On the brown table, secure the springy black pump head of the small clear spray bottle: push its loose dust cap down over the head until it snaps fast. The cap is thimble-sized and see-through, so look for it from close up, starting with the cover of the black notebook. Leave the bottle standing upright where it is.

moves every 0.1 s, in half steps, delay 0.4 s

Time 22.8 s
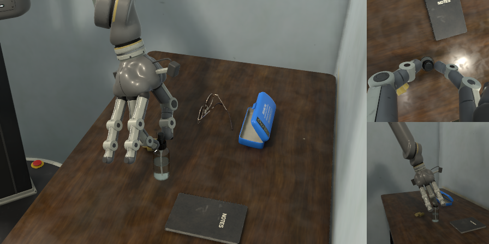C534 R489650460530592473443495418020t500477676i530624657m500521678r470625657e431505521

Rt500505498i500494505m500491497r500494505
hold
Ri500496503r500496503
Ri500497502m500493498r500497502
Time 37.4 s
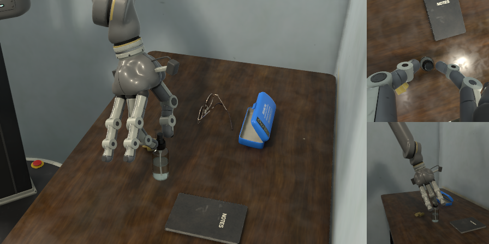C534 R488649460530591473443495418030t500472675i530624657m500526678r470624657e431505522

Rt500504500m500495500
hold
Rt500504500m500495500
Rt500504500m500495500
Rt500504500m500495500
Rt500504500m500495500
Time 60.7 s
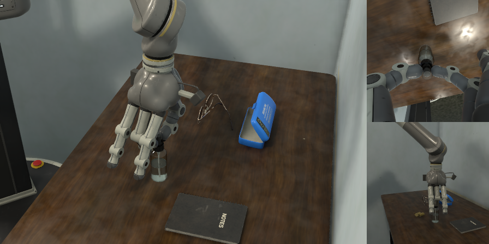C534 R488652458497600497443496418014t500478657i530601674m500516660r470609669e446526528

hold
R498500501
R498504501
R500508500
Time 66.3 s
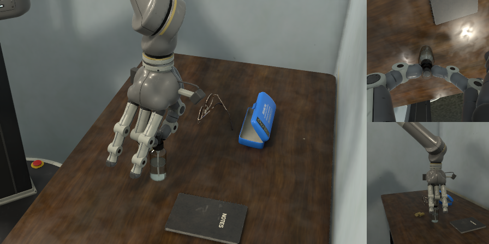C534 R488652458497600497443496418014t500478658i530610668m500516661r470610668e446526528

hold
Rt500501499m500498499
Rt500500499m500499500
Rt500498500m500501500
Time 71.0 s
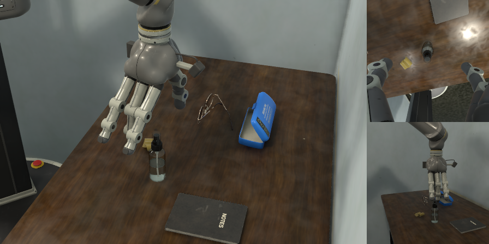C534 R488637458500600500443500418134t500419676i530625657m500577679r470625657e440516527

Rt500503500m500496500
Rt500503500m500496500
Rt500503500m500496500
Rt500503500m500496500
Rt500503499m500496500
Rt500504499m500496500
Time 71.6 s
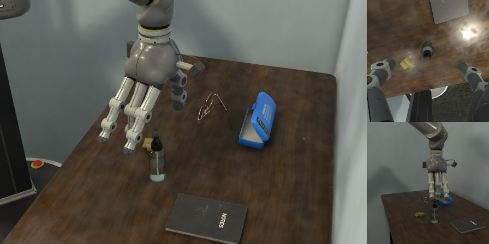C534 R488637458500600500443500418121t500425677i530625657m500570678r470625657e440516527

Rm500496500
Rt500504500m500496500
Rt500504500m500496500
Rt500504500m500495500
Rt500504500m500495500
Rt500504500m500495500
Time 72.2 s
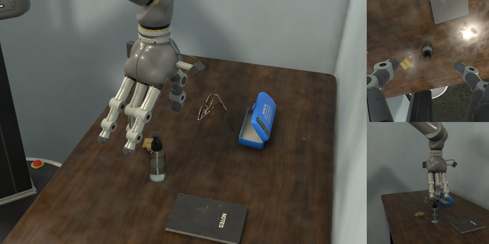C534 R488637458500600500443500418108t500430676i530625657m500562678r470625657e440516527

Rt500504500m500495500
Rt500504500m500495500
Rt500505500m500495500
Rt500505500m500495500
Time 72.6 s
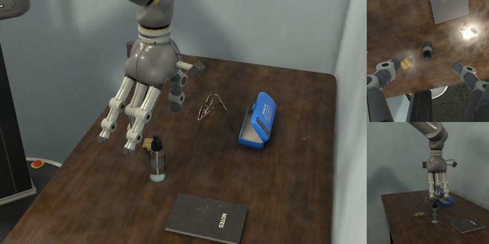C534 R488637458500600500443500418099t500435676i530625657m500557678r470625657e440516527

Rt500505500m500495500
Rt500504500m500495500
Rt500504500m500495500
Rt500505500m500495500
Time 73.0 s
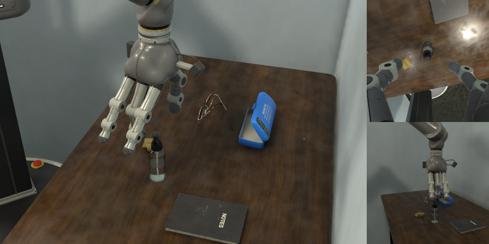C534 R488637458500600500443500418088t500439676i530625657m500551678r470625657e440516527

Rt500505500m500495500
Rt500505500m500495500
Rt500505500m500495500
Rt500505500m500495500
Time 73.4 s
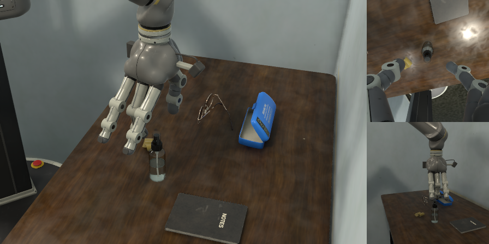C534 R488637458500600500443500418078t500444676i530625657m500545678r470625657e440516527

Rt500505500m500495500
Rt500505500m500495500
Rt500505500m500495500
Rt500505500m500494500
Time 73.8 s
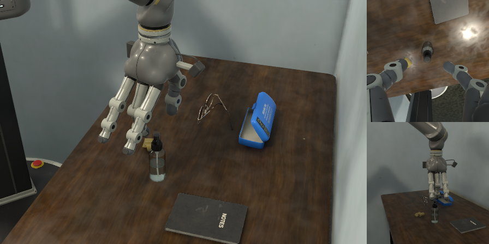C534 R488637458500600500443500418067t500449676i530625657m500540678r470625657e440516527

Rt500505500m500494500
Rt500505500m500494500
Rt500505500m500494500
Rt500505500m500494500
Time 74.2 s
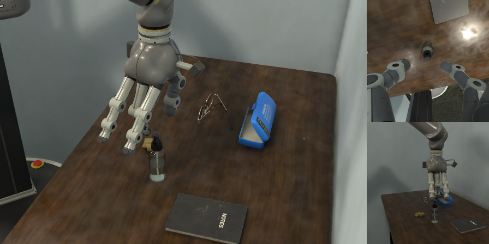C534 R488637458500600500443500418055t500455676i530625657m500534678r470625657e440516527

Rt500505500m500494500
Rt500505500m500494500
Rt500505500m500494500
Rt500505500m500494500
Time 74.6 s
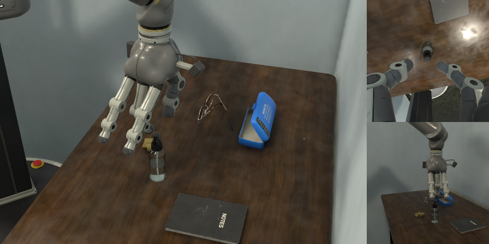C534 R488637458500600500443500418043t500460676i530625657m500526678r470625657e440516527

Rt500505500m500494500
Rt500505500m500494500
Rt500505500m500494500
Rt500505500m500494500
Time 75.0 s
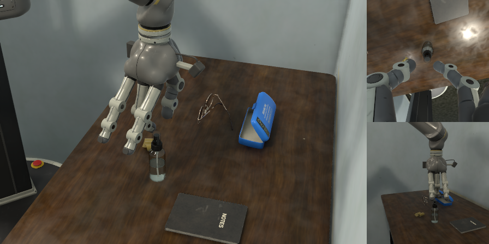C534 R488637458500600500443500418030t500466676i530625657m500519678r470625657e440516527

Rt500505500m500494500
Rt500505500
Rt500505500
Rt500505500
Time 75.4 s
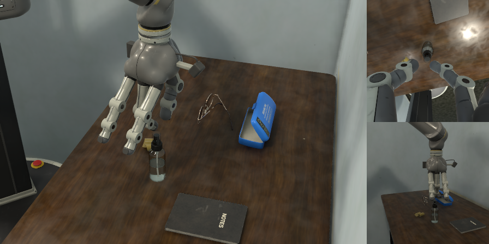C534 R488637458500600500443500418017t500471676i530625657m500512679r470625657e440516527

Rt500505500
Rt500505500
Rt500505500
Rt500505500
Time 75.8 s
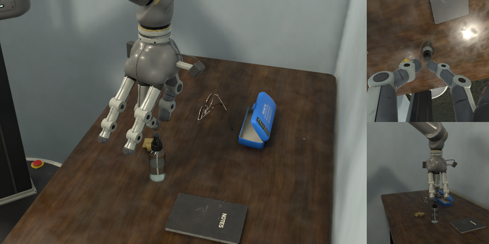C534 R488637458500600500443500418008t500476676i530625657m500507679r470625657e440516527

Rt500505500
Rt500505500
Rt500505500
R498502501t500505500
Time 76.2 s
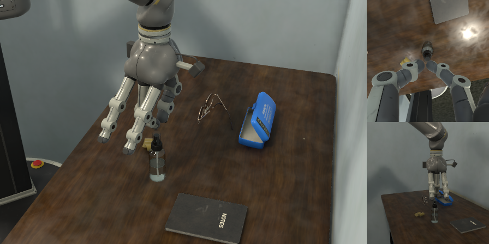C534 R488637458500600500443500418001t500483676i530625657m500507678r470625657e440516527

R498510501t500506497i500498502m500490495r500498502
R498516504t500503498i500493506m500494497r500493506
R497518502i500493506r500493506
R497512502i500492506r500492506
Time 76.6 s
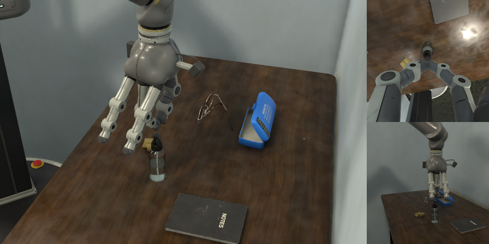C534 R488637458500600500443500418000t500487676i530625657m500508679r470625657e440516527

Rt500503499i500494505r500493505
Ri500494504r500494504
R500500500t500502499r500495503
Ri500499501r500497502
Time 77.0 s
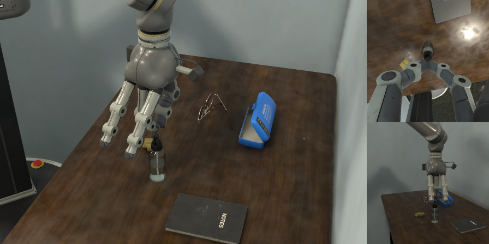C534 R487640458500600500443500418000t500488676i530619662m500507678r470619662e441518527

R500502500i500499501
R499504498m500496498
R499506498i500500499
R499510498i500500499
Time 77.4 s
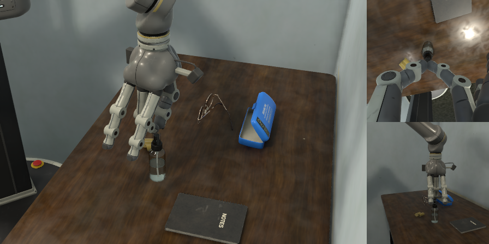C534 R487640458500600500443500418000t500488676i530611667m500507678r470611667e441518527

R500512500i500499500
R501516502t500502499i500499501
R501520502m500497499
R500524503t500506497i500501500m500492497r500501500
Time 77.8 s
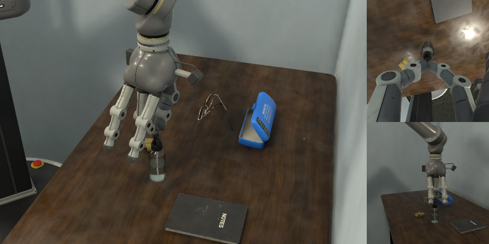C534 R487641458500600500443500418000t500487676i530611667m500507678r470611667e441518527

R500526503t500516492i500499500m500478489r500500501e509516505
Rt500525487i500495503m500466479r500495503e509514505
Rt500525487i500492505m500465479r500495503
Ri500492505m500464479r500495503
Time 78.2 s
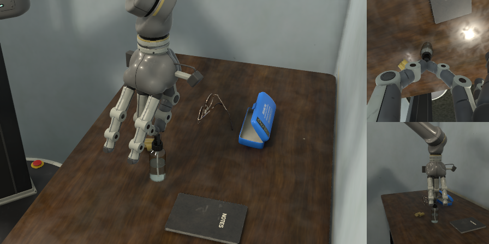C534 R487642458500600500443500418000t500487675i530611668m500506676r470611667e442519526

Rt500499500i500518487m500501501r500517487
Rt500509496i500516489m500487494r500513491
R501524504t500518491i500505496m500474486r500503498
R498526504t500523488i500493505m500468481r500492506
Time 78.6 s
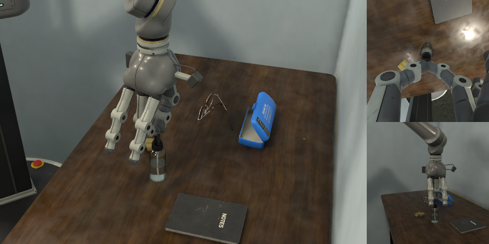C534 R487642458500600500443500418000t500488674i530605671m500505675r470607670e442519527

R498528504t500522489i500492506
R499530506i500492505r500492505
R499532506i500492505m500469482r500492505
Ri500492505r500492505
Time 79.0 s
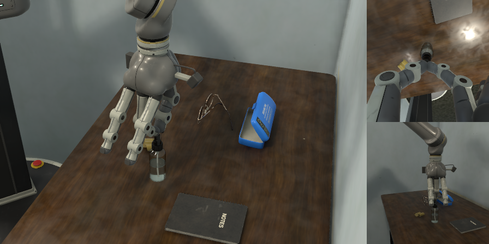C534 R487643458500600500443500418000t500488674i530616664m500505674r470616664e442519527

Ri500492505r500492504
Ri500493503
Ri500496502r500496502
R498542507i500497501r500495502
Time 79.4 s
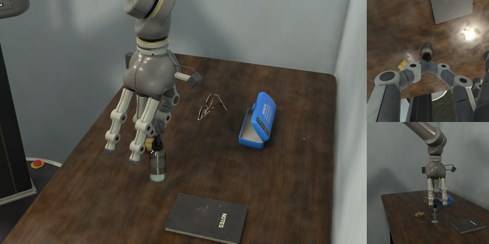C534 R487643458501600500443500418000t500488674i530606671m500505674r470606671e442519527

R496560511i500497501
R494570512501500504500
R495572509
R506506495501500502500m500469484
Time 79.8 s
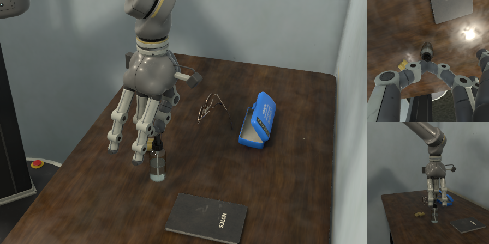C534 R487643458501600500443500418000t500488674i530598675m500505674r470599674e442519527

hold
R503512498m500468482
hold
hold
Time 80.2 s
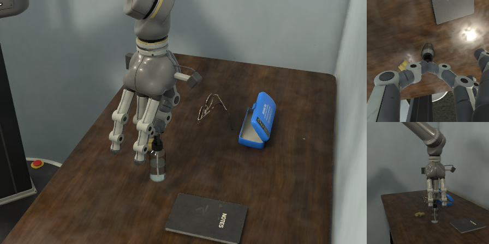C534 R487643459501600500443501418000t500490672i530595676m500506673r470595676e442519527

hold
R498508501500500500500
R500502503
R500492503
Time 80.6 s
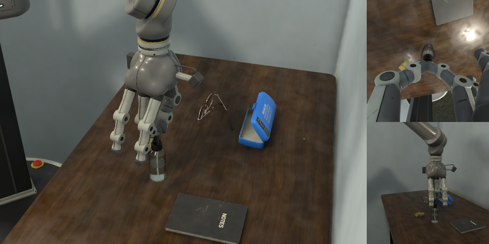C534 R488643458501600500443501418000t500488674i530595676m500504674r470595676e442519526

R498480501
R500464500
R500454500
R500454500
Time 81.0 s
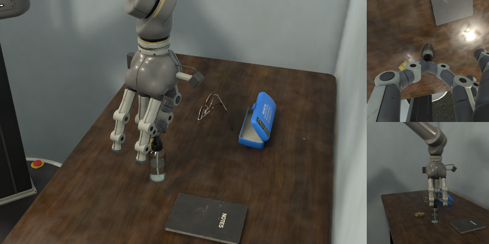C534 R488642458501600500443501418000t500488674i530595676m500505675r470595676e442518527

R499464498
R500480500
R500494500t500520490i500496502m500472483r500496502
R500500500t500514493i500491504m500480489r500491504
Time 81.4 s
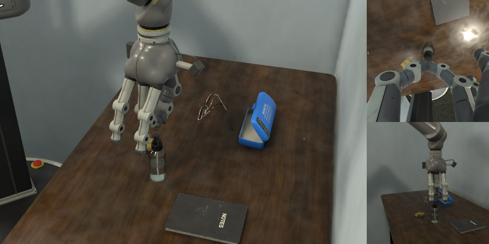C534 R488634458502600500443501418000t500488674i530595676m500505675r470595676e439514528

Rt500508496m500489494r500491503
Rt500504498i500493502m500494497r500493502
R500496500499500498500t500497499i500507497m500502499r500507497
R498492501496500495500t500484501i500522490m500518503r500524489
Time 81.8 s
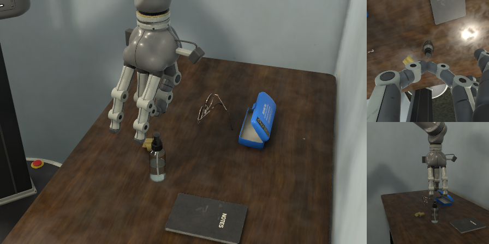C534 R488630458501600500443501418000t500488674i530593677m500505675r470593677e438512529

R497484502492500493500t500477501i500529485m500528503r500528486
R495476504491500492500i500519489m500525503r500520489
R491470507488500489500i500515489m500514501r500516489
R487466510486500486500i500512490m500505500r500512490
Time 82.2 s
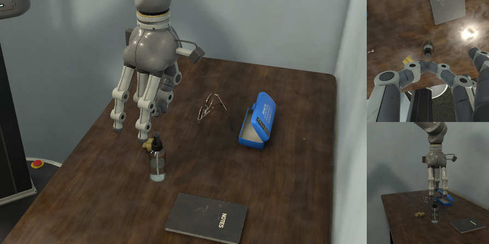C534 R488630458502600499443501418000t500485674i530591678m500507675r470590678e437511529

R486470514486500486500t500499500m500501500
R484476512488500489500m500499500e469466532
R489486509491500492500
R494492505
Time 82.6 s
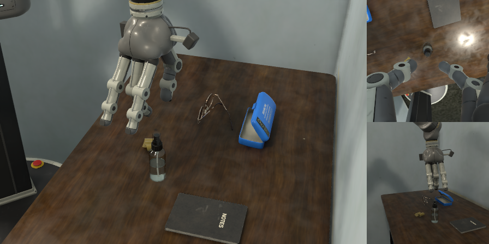C534 R487624459510599491443499418045t500465675i530618663m500534678r470619662e431503535

R497496502499500498500
Rt500501501
Rt500502501m500499500
hold
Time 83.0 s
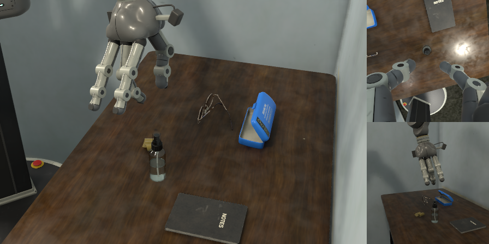C534 R484620461518597484443497418046t500464675i530624657m500533678r470625657e425497540

Rt500501500
hold
hold
hold
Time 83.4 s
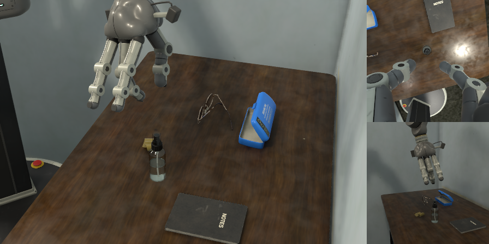C534 R484619461519597483443497418045t500465676i530624657m500533678r470625657e425497540

hold
hold
hold
hold
